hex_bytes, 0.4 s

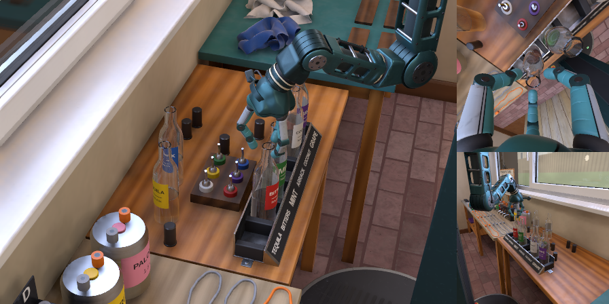R 111 949 1282, 0 100 0, 100 0 -4, 44, tips 0 -30 152, 26 15 152, -27 15 153. Base. Camera 1174, 2 60 80, 100 -3 0

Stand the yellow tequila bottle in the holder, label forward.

7F16A95AB7FD8019DCB4B8007F480D800800800800800800800800800
